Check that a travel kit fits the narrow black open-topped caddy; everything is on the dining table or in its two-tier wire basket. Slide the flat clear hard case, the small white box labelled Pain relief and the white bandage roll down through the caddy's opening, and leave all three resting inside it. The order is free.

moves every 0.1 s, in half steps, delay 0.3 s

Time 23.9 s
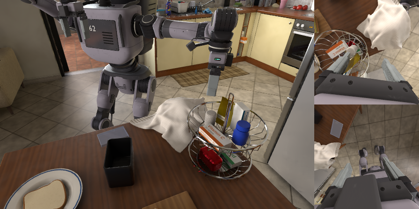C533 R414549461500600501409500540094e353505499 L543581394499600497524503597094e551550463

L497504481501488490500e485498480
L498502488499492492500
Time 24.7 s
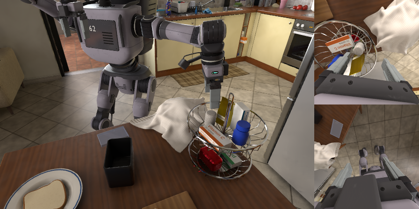C533 R414549461500600501409500540094e353506499 L542584387512599499507500600094e546550456

L499510482500500500460
L498512475500500500460
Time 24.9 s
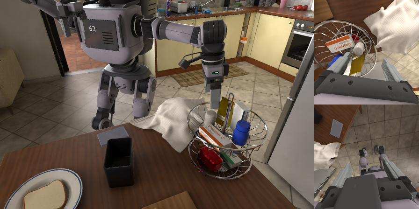C533 R414549461500600501409500540094e353506499 L542584387512599499507500600094e546550456

L498512475
L497512477
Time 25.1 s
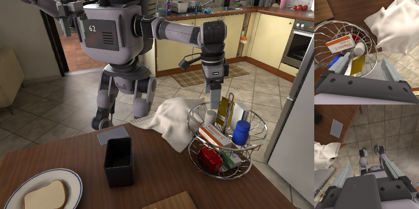C533 R414549461500600501409500540094e353506499 L542585385512599499507500600059e545550455

L499514480
L498524486
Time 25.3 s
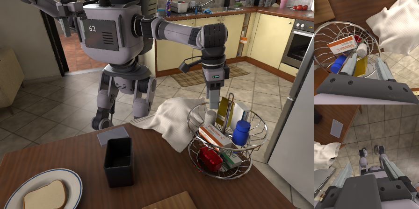C533 R414549461500600501409500540094e353506499 L542587382512599500507500600054e542551453

L499534494
L500534500
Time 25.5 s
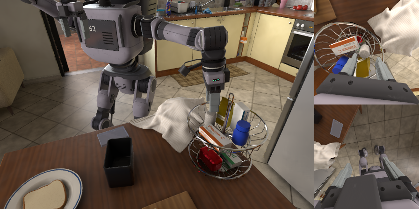C533 R414549461500600501409500540094e353506499 L542588380512599500507500600054e541551451

L500526502
L500520500
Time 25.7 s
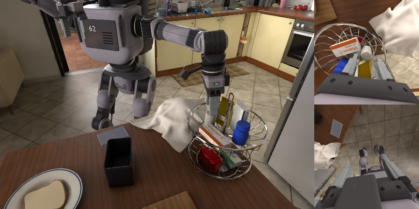C533 R414549461500600501409500540094e353506499 L541592379512599499507500600050e540552451

L500516500
L502510500
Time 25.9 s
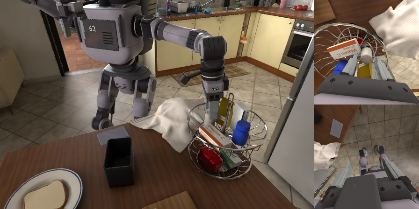C533 R414549461500600501409500540094e353506499 L541595379512599499507500600050e541553451

hold
hold
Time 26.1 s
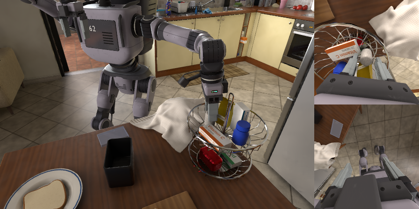C533 R414549460500600501409500540094e353506499 L541596379512599499507500600050e541553451

L500500500500500500482
hold
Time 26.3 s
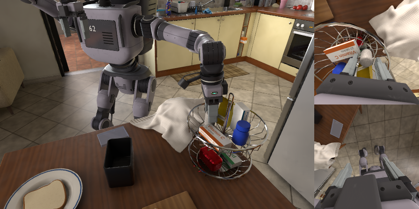C533 R414549461500600501409500540094e353506499 L542597379512599499507500600050e541553451

hold
hold
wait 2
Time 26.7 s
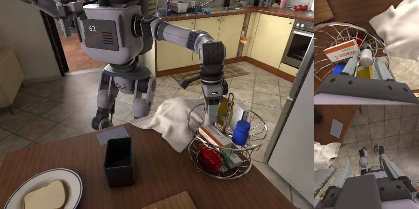C533 R414549461500600501409500540094e353506499 L542597379512599499507500600049e541553451

hold
L500500500500500500497
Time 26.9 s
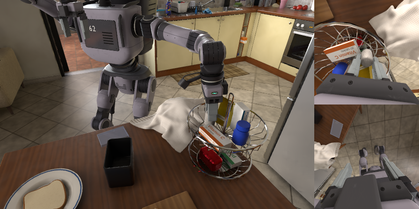C533 R414549461500600501409500540094e353506499 L542597379512599499507500600035e541553451

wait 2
L498472500500500500495
L496442499498500500500
L484416500496498501500
L465410501494496501500
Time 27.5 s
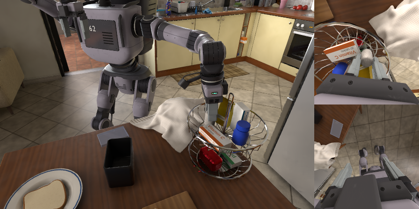C533 R414549460500600501409500540094e353506499 L541595379512599499507500600035e541553451

L433436500490494501500
L406474496488494502500
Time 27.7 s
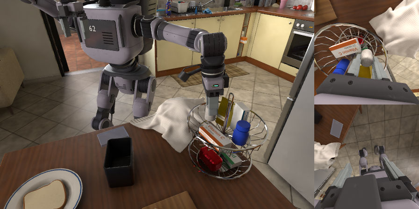C533 R414549461500600501409500540094e353506499 L540586379512599498507501600035e540551450

L395506484490494502500
L395524472490494502500
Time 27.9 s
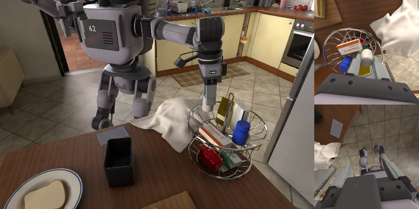C533 R414549461500600501409500540094e353506499 L534578379512599494504505600035e540549450

L396536462490494502500
L399538459490496502500
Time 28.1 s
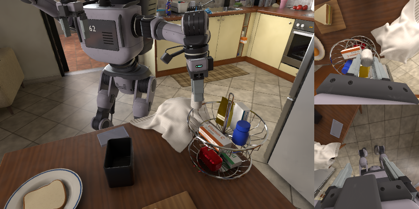C533 R414549461500600501409500540094e353506499 L523578378511599490502510600035e538550448

L402540455491496503500
L404540453491496503500
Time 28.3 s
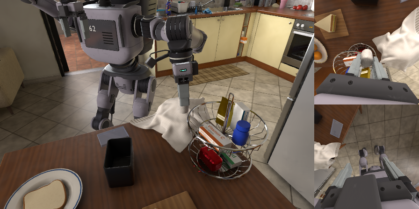C533 R414549460500600501409500540094e353506499 L512582375511599487500513599035e533552445

L406540454491496503500
L406542454491496503500
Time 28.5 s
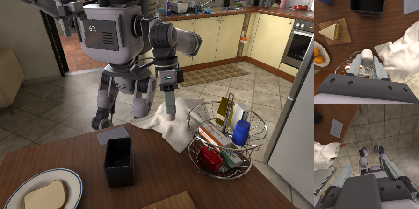C533 R414549461500600501409500540094e353506499 L501586370510598484498516599035e527554441

L404542453491496503500
L408540454491496503500
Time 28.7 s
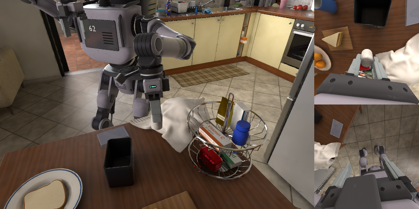C533 R414549461500600501409500540094e353506499 L491590365509598481497519598035e520555437

L425532462
L445522474496498501500
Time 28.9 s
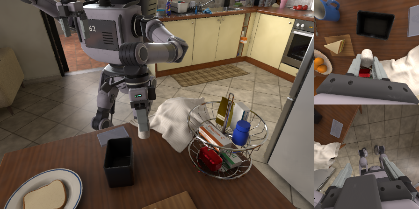C533 R414549460500600501409500540094e353506499 L481595361509597479495522597035e511557434

L472512486
hold
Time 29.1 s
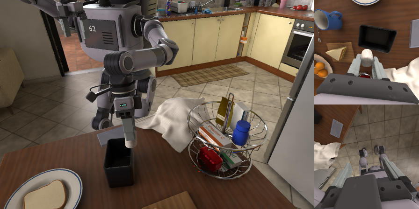C533 R414549460500600501409500540094e353506499 L472599356508597477494524597035e502557432

hold
hold
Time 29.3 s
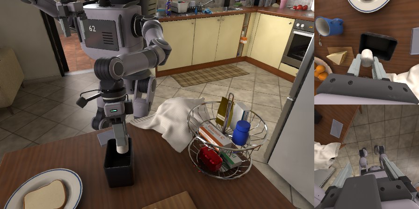C533 R414549460500600501409500540094e353506499 L468600355508597476493525597035e498557431

hold
L497518506
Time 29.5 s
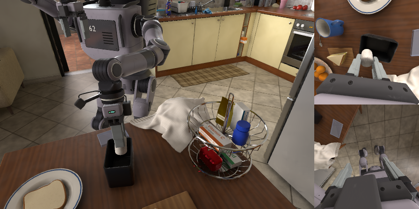C533 R414549461500600501409500540094e353506499 L468600355508597476493525597035e498557431

L495538509500502500500
L495556507
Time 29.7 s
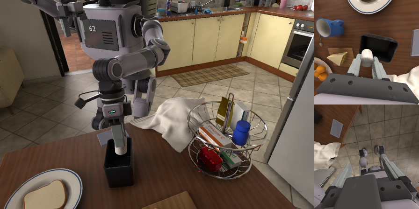C533 R414549461500600501409500540094e353506499 L468600355508597476493525597035e498557431

L498562502
L500574500
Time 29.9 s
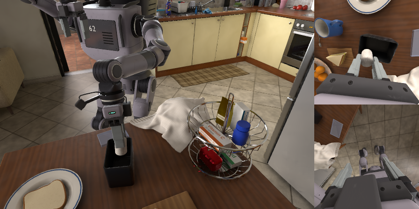C533 R414549461500600501409500540094e353506499 L468604356508597476494525597035e499559432

L500582500
L500574500
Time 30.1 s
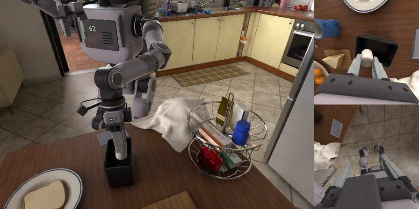C533 R414549460500600501409500540094e353506499 L467611356508597476494525597035e499562432

L502556500
L500538500
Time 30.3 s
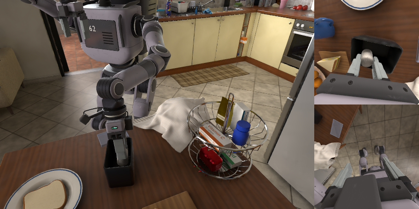C533 R414549461500600501409500540094e353506499 L467619356508597476494525597035e498565433

L500526500500500500510
L500512500500500500508
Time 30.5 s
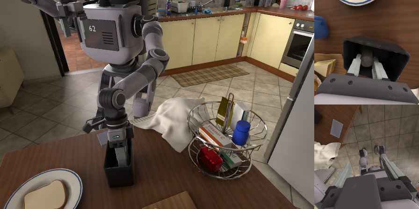C533 R414549460500600501409500540094e353506499 L467626356508597476494525597035e497568434

hold
L500500500
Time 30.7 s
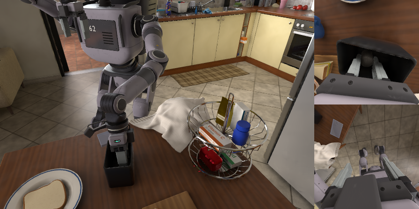C533 R414549460500600501409500540094e353506499 L467629356508597476494525597035e496569434

hold
hold
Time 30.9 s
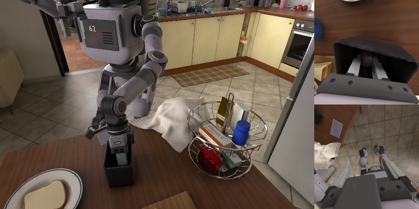C533 R414549461500600501409500540094e353506499 L467629356508597476494525597045e496569434

hold
hold
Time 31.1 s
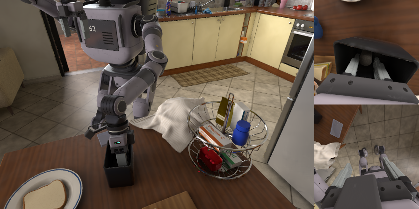C533 R414549460500600501409500540094e353506499 L467629356508597476494525597043e496569434

hold
L500472500
L500444500500498500493
L506420499498490502500
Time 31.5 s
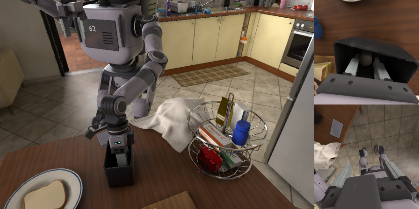C533 R414549461500600501409500540094e353506499 L467629356508597476494525597043e496569434

L516414500495482503500
L542410500493472507500
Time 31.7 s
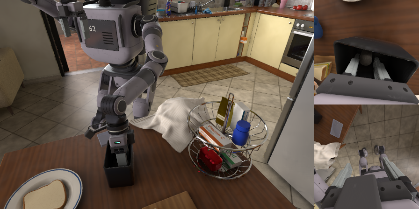C533 R414549460500600501409500540094e353506499 L467626356508597476494525597043e498567433

L566418502493466509500
L584426504492464511500
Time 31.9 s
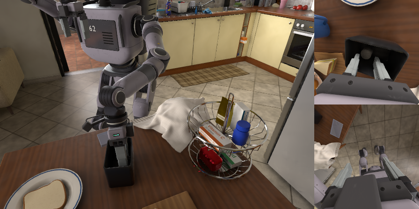C533 R414549461500600501409500540094e353506499 L468617356508596475489526596043e501564433

L586430505492468511500
L590434503495468509500
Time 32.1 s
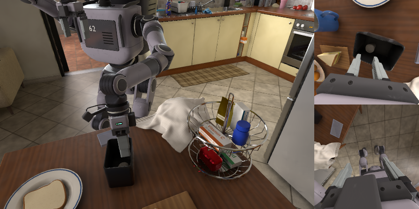C533 R414549460500600501409500540094e353506499 L474607356508596473478528593036e507561434

L592438504495468509500
L592438504492462511500
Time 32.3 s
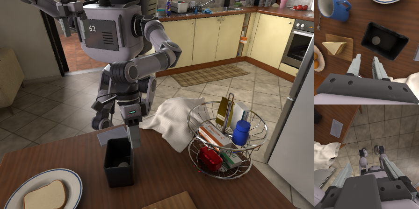C533 R414549460500600501409500540094e353506499 L483600356508595471465530589036e515559436

L594438504490458515500
L592438504489454517500
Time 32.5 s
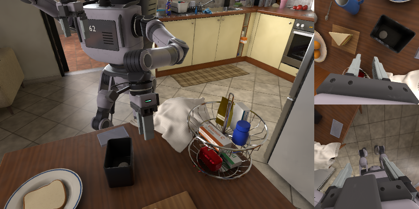C533 R414549461500600501409500540094e353506499 L492593357508595470454530583036e520556438

L594440504489454517500
L592440504489454517500
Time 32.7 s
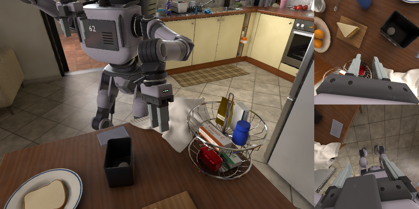C533 R414549460500600501409500540094e353506499 L502586357508594468441530574036e526554440

L594440504489454517500
L594440506490460515500
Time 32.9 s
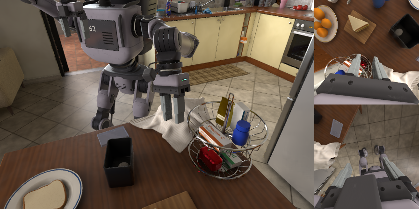C533 R414549461500600501409500540094e353506499 L512580357507594466427529562036e530552442

L594440506492466513500
L594442508492468513500
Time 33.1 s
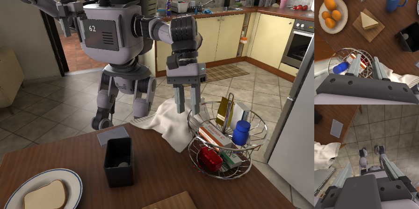C533 R414549461500600501409500540094e353506499 L522573357508593463416526547036e532549444

L592444510492466515500
L595448516489460517500
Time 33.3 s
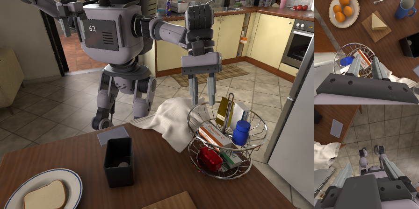C533 R414549460500600501409500540094e353506499 L533567358508592461409522534036e534546445

L592458522489456521500
L578494534489456521500
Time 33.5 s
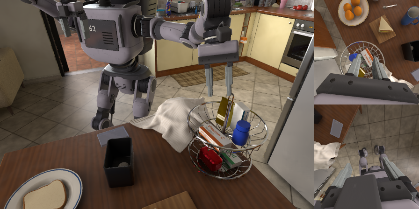C533 R414549460500600501409500540094e353506499 L543560359508591459404518522036e534542445

L557536541491462517500
L532566529495476509500
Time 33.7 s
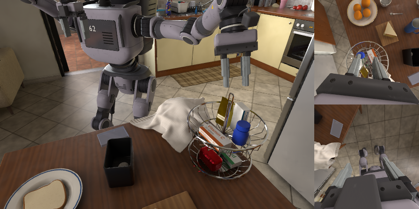C533 R414549460500600501409500540094e353506499 L553555360508590457401512506036e535539447

L509578509497490504500
L498574500498496502500
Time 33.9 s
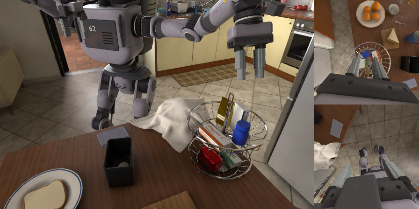C533 R413549461500600501409500540094e353506499 L560555364508589455401504490036e542543452

L498560500
L500532502
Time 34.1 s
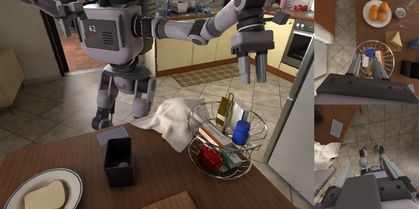C533 R414549461500600501409500540094e353506499 L563563367508588454401501483036e547547457

L498510500
hold
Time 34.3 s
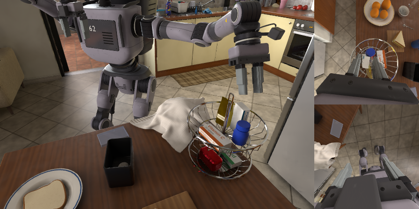C533 R414549460500600501409500540094e353506499 L563572367509588454402500482036e549549460

L500500500
L500502500
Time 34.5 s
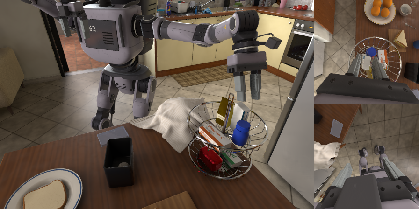C533 R414549461500600501409500540094e353506499 L563574367508588454402500482036e549549461

L496518499500502500500
L492532499
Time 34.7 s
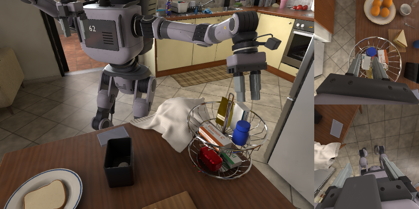C533 R414549461500600501409500540094e353506499 L563574367508588454402500482036e549549461

L494536499
L498532500
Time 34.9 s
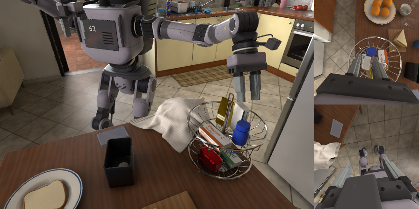C533 R414549461500600501409500540094e353506499 L562576367508588453402500483036e550549461

L500526500
L500520500
